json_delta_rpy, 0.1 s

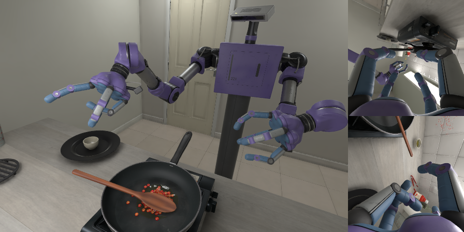R 846 -504 1177, 68 -15 -72, 34 -81 49, 84, tips 0 35 122, 55 0 179, 0 139 161, 7 0 164. L 704 -24 1125, 23 -89 -40, 44 46 -77, 84, tips 0 52 179, 52 0 179, 0 -51 179, -51 0 178. Camera 1289 -127 1449, -88 -22 -41, -26 96 5

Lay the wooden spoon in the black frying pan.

{"done": true}
